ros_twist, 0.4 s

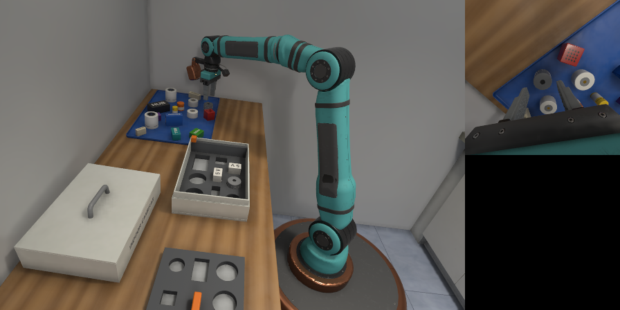R 708 -380 903, 0 0 -100, 17 99 0, 56. Base. Camera 322 850 1442, 16 -82 -55, -96 -26 12

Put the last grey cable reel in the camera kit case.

twist: {linear: {x: 0.000, y: 0.001, z: -0.062}, angular: {x: 0.00, y: 0.00, z: 0.00}}
gripper: {position: 0.056}
cmd_vel: {linear: {x: 0.000, y: 0.000}, angular: {z: 0.000}}
